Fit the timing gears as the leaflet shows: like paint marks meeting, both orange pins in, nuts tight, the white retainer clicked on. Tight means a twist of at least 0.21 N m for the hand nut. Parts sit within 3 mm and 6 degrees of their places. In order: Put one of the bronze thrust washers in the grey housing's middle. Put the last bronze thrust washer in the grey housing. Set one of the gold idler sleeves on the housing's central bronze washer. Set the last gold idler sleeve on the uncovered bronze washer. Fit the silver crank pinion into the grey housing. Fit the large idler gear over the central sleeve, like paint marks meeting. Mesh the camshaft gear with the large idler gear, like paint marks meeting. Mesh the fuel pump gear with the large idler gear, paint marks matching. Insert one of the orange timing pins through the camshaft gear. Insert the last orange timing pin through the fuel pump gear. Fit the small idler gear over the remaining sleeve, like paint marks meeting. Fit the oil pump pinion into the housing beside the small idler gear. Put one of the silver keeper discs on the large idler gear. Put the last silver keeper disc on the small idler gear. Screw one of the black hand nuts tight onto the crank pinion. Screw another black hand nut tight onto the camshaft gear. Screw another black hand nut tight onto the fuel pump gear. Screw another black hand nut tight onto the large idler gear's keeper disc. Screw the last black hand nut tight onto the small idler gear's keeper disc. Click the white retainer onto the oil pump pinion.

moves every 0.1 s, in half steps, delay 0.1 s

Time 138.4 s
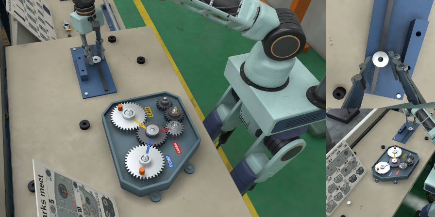C549 R451696481508599491430500428037e505591434

R500422500
R500418500e514468492
R500446500
R500482500
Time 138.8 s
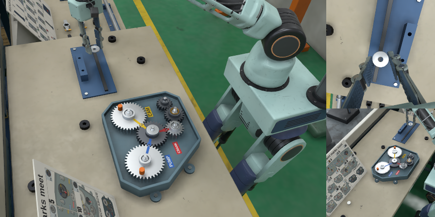C549 R451681481508599492430500428037e508584433

hold
hold
hold
hold
R508482491500496500500
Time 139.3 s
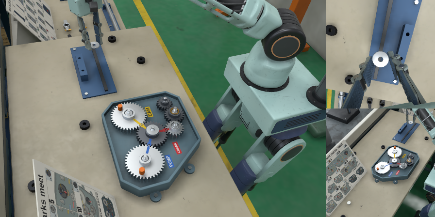C549 R451679481508599491430500428037e509583433

R522466479500492500500
R545472457500488500500
R565490437502482499500
R576498424502476499500
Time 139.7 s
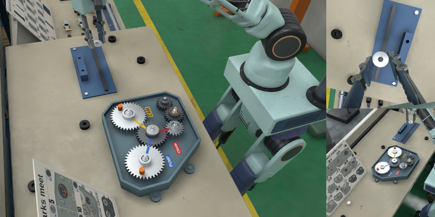C549 R456674476508599492434499425037e512576427

R578498423500476497500
R580498426499478496500e553446447
R578498428499478498500e554450453
R577498426499476498500
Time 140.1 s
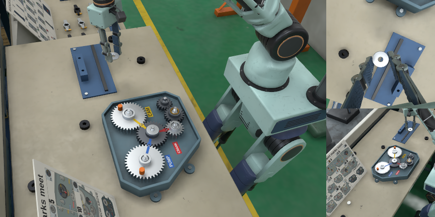C549 R473674460510599494448500414037e524561414

R577498426500476497500
R577500426500478497500
R577500426499478498500
R577498426499478498500
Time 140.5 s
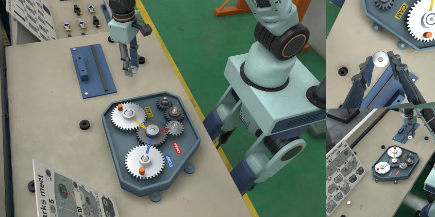C549 R490674443511599496464500407037e539550406

R579498425499476498500
R577498426500476497500
R577498426500478497500
R576500427499478498500e567474503
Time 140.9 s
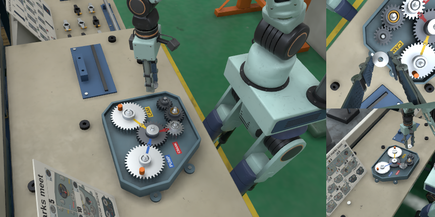C549 R507674426511599498481500402037e555541404

R572502432499480498500
R554512448499484498500
R532520469499490498500
R512514486
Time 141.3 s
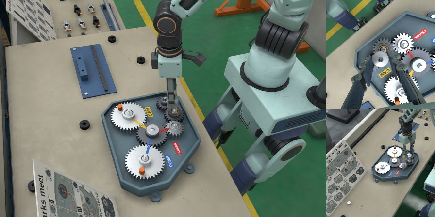C549 R521675412512599500496501400037e567537405

R505504496
hold
hold
R497512500
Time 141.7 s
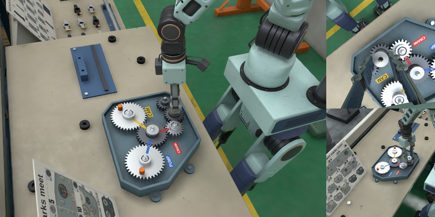C549 R523677410512599500498500400037e567537404

R498524501
R498526501
R501522502
R501514502
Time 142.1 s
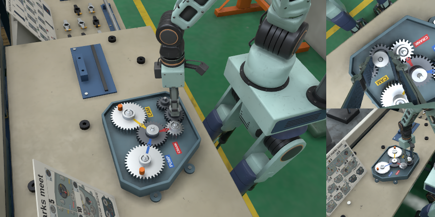C549 R523681410513599500498500400037e563539401

hold
hold
R500504500502500499514
R500504500502500499511
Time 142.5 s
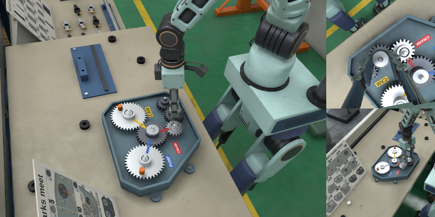C549 R523682410512599499498500400037e562540401

hold
R500500500
hold
hold
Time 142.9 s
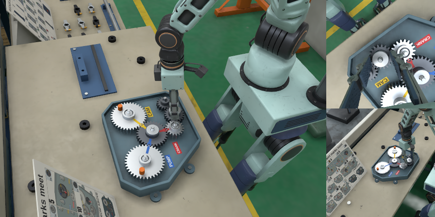C549 R523683410513599500498500400048e561540400

hold
R499476496
R501452487498498501500
R503446460498492501500
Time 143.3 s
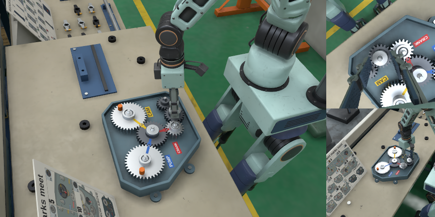C549 R523679409512599500498500400048e563539401

R507456428501486502500
R506476404501482502500
R506494394500478500500
R507502391498476501500e507512452
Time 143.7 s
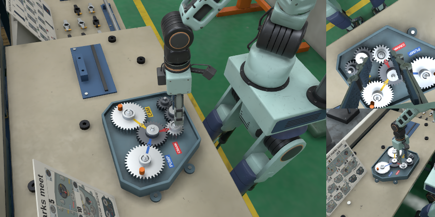C549 R524671393511599501509500400048e573536405

R508502392498474501500
R509502391497474502500
R507504391497476502500
R508502392497476502500
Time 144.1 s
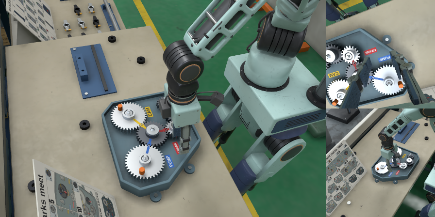C549 R525672369509600503528501404048e574539394

R509502391497476502500
R508502392497476502500
R506502394497474502500e505528446
R507504391497474502500
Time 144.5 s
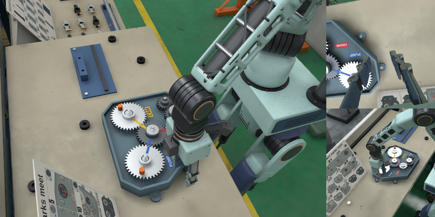C549 R527672345507600504546501411048e575544383

R508504392497476502500
R506502394497476502500
R508502392497476502500
R508502392497476502500
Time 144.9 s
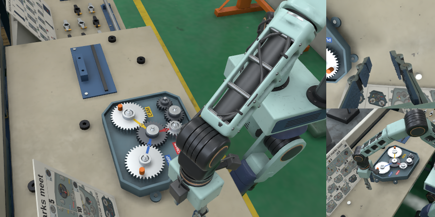C549 R528673321504600504562501421048e575551371

R508502392496474501500
R506504394496474501500e496552451
R505504395496476501500
R508502392497476502500
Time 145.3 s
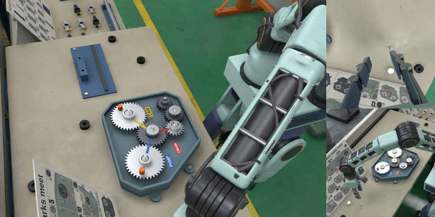C549 R530673298503600503576500435048e574562360

R506502394497476502500
R507508391496474501500
R506518394496474501500
R503542413494476502500
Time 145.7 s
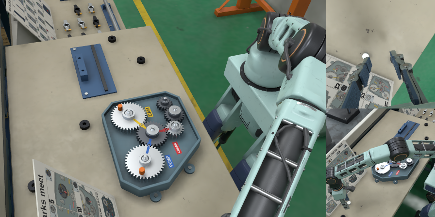C549 R531674274501600503587500451048e570579349

R503566433494478502500
R500568463496484501500
R499554486497490500500
R498528497
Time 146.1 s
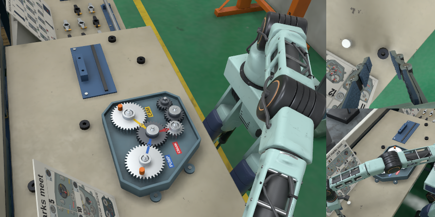C549 R532687262500600501593500464048e566601341

hold
R499500498
hold
hold
R505516496498502501500
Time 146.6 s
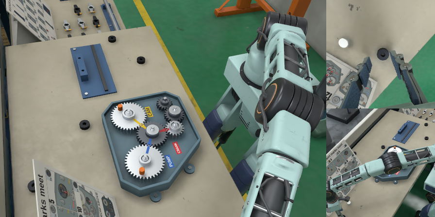C549 R532689262500600500594500465048e565603341

R508532494498504501500
R506542495500506500500
R500538497
R499522498
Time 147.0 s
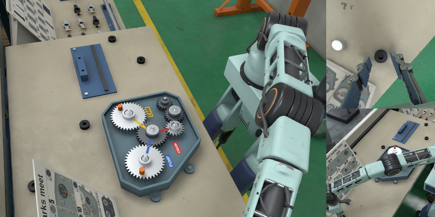C549 R533695261500600500592500462048e566606340

R500508500
hold
hold
R500498500500500500470
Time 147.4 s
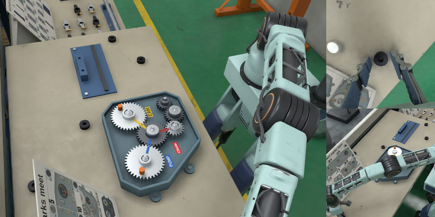C549 R533698261500600500592500461048e566608340

hold
R500500500
hold
hold
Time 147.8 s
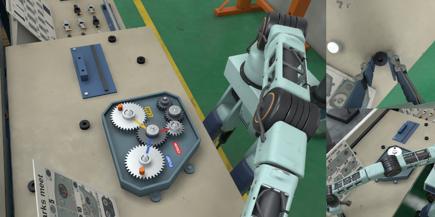C549 R533698261500600500592500461032e566608340

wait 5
R500502500
hold
hold
R499476498
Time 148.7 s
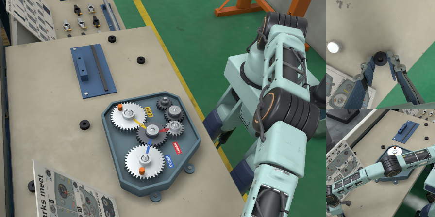C549 R533698261500600500592500461031e566608340

R499448498
R500422500
R501418502
R501446502
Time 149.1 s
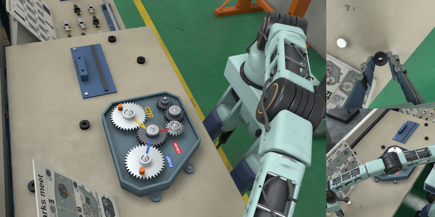C549 R532686261500600500592500461031e566602341

R500482500
hold
hold
R500476507500496500500
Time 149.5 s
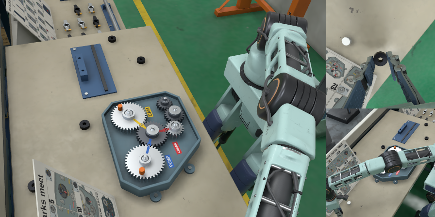C549 R532681261500600500592500462031e566600342

R499456516500492500500
R496456542500484500500e519418523
R495474568500476500500e524396537
R492482588500472500500e520394547
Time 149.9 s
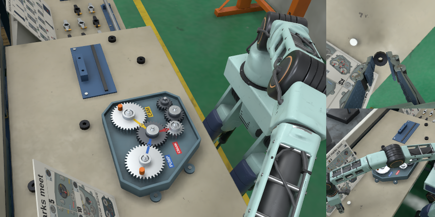C549 R532674267500600500595500470031e568590344

R492490600502468499500
R492498608503468500500
R493500609503466500500
R493500612503466500500
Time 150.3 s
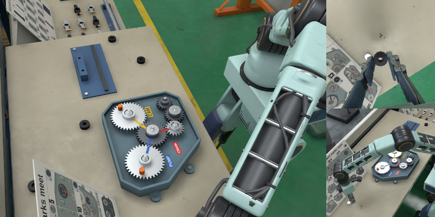C549 R531673289499600499600501494031e571567357

R492500610503466498500
R492500608503466498500
R492498608503468500500
R492498608503468500500
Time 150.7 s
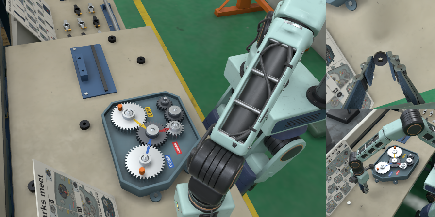C549 R529673313500600499598500520031e570553371

R492498608502466499500e499462560
R491500606502466499500
R491500609503466500500
R492498608503468500500
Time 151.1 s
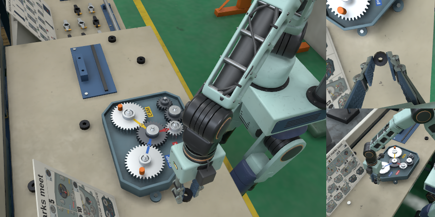C549 R528673337500600499590501545031e569544385

R491498606502468499500
R491500606502466499500
R491500609502466499500
R492498608500466500500
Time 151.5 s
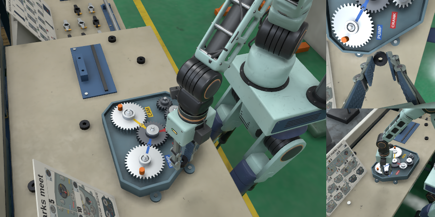C549 R526673361500600499575501566031e570538399

R492498608501466502500
R492500608503466500500
R493500605502466499500
R492506588502472499500
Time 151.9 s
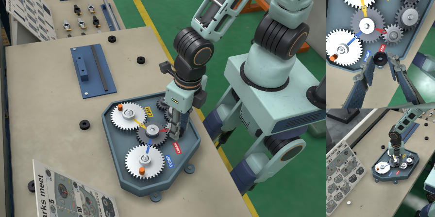C549 R525673385500600499556501583031e572535411

R494518559503482500500
R497518530503490500500
R498510511
hold
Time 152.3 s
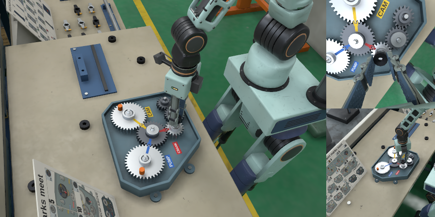C549 R524676396500600499545501589031e571534415

R500500500
hold
R500504500501500502500
R502514499
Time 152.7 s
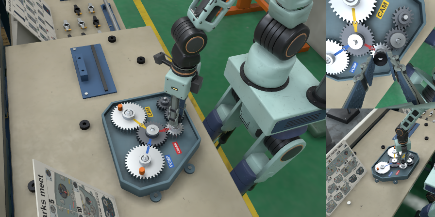C549 R524676396500600499545501589031e571534415

R502518499501500502500
R500516500
R500514500
R500514500
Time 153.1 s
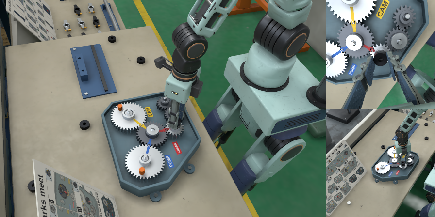C549 R524679396499600500545500589031e569535413

R500510500
hold
hold
R500502500500516500500
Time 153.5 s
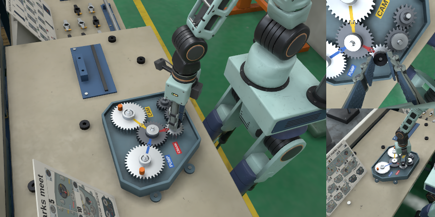C549 R524681396499600500545500589031e567536412

R500500500500538500500e506500488
R500500500500568503500
R500500500500594503500
R498500501498606501500
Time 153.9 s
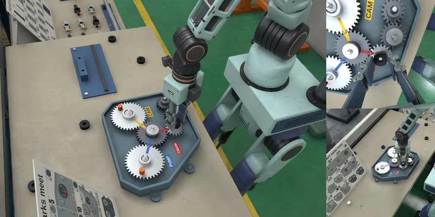C549 R524681396498600501575501566031e568536410

R498500501498608501500
R500500500498608501500
R501500502498610501500
R501500502500608503500
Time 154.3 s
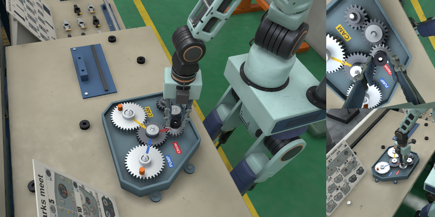C549 R524681396499600501599501489031e569536407

R501500502500608503500
R501500502500608503500e513502478
R501500502500606503500
R501500502500608503500
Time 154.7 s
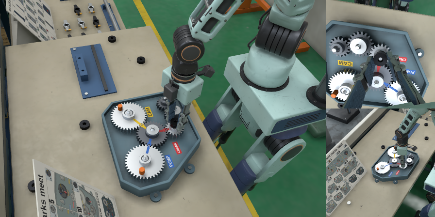C549 R523681396499600500560500420031e570537404

R503500500500610503500
R503500500500608500500
R503500500500608500500
R503500500498608501500e516510464
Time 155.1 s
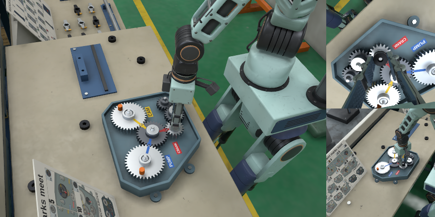C549 R523681396499600500482500402031e573538399

R502500499498608501500
R502500499498608501500
R502500499498608501500
R502500499498606501500
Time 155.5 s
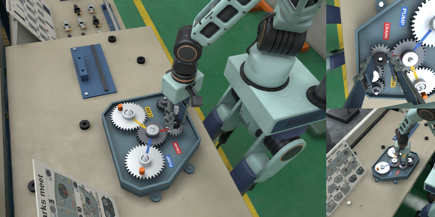C549 R524681396499600501416500446031e576540391

R502500499500608503500
R502500499498610504500
R499500498498608504500e524528448
R499500498500606503500
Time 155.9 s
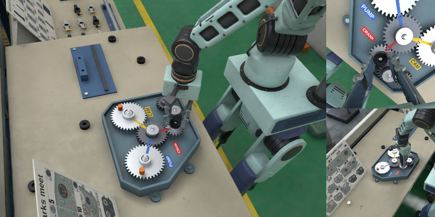C549 R524681396499600500403499526031e579544381

R499500498500606503500
R499498498500608503500
R499498498500602503500
R497498500501562502500
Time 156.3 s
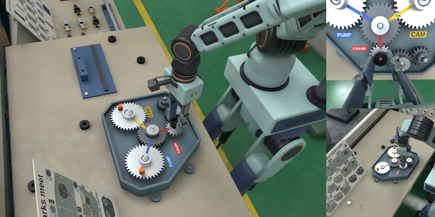C549 R524681396499600500452500588031e584552369

R497500500501520502515
R497500500501502502509
hold
hold
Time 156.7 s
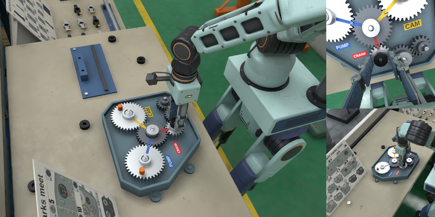C549 R523681396499600500469500595040e585555365

R501500502500492500500
R501500502502454499500
R500500500502414499500
R500500500502396499500
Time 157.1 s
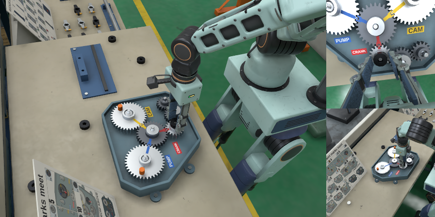C549 R524681396499600501447499585040e585554367

R500500500502394499500e485466551
R500500500502392499500
R500500500502392499500
R500498500500392497500
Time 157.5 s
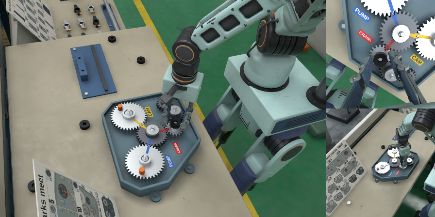C549 R524681396499600501402499519040e581546379

R502498499500394497500e482478546
R500500500500394500500
R500502500502394499500
R500500500502392499500
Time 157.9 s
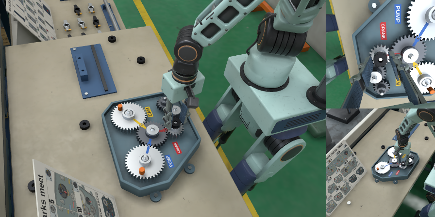C549 R524681396498600500419499442040e577540390

R500500500502392499500
R500500500502392499500e487492529
R500500500502394499500
R500500500500394497500
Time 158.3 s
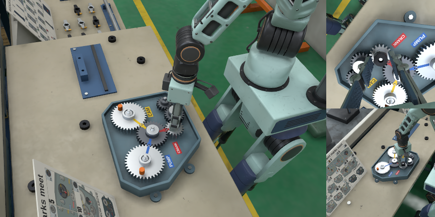C549 R524681396498600501488501401040e573538397

R501500502500392497500
R500500500502392499500
R502500499502392499500e493496515
R502500499502392499500
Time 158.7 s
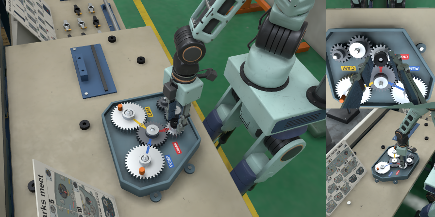C549 R524681396499600501564501423040e571537403

R500500500500392500500
R500500500502392499500
R500500500502392499500
R499500498500392497500
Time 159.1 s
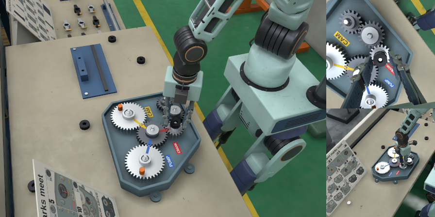C549 R524681396498600501600502496040e569536407

R500500500500394497500
R500500500500392500500e498498507
R500500500500392500500
R502500499502392499500
